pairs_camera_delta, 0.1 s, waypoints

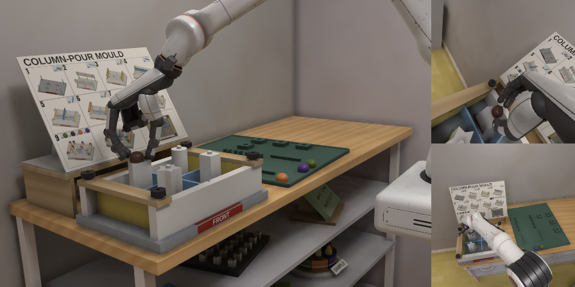R -182 16 1114, 4 97 23, -98 -1 19, 40, tips 21 35 176, 34 96 178, 8 95 178, -14 58 87, -31 55 79. Base. Camera 426, -4 -97 -23

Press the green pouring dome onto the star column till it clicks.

position x=+0 y=-6 z=-1 grip=-3 thumb thumb_x=+0 thumb_y=+3 thumb_z=+0 index index_x=+0 index_y=-1 index_z=+0 middle middle_x=+0 middle_y=+0 middle_z=+0 ring ring_x=+1 ring_y=-2 ring_z=+5 little little_x=+0 little_y=+0 little_z=+5 | base forward=+0 left=+0 turn_left=+0.0
